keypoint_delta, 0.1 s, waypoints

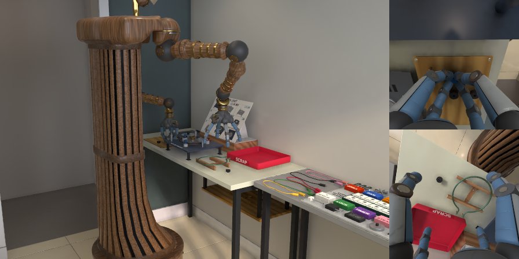R 166 609 2407, 0 100 0, -23 0 97, 195, tips 0 -109 179, 110 0 179, 0 110 179, -110 0 179. L -184 757 2961, 0 100 0, -23 0 -97, 9, tips 0 12 179, 14 -1 179, 0 -16 180, -16 0 180. Base. Camera 789, 0 22 98, 100 0 0

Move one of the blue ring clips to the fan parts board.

R501500499497502501501499502t500499500i500500500m500500500r500500500 L500504501502500507498500490t499477485i463501471m499540469r540498469 B500499500
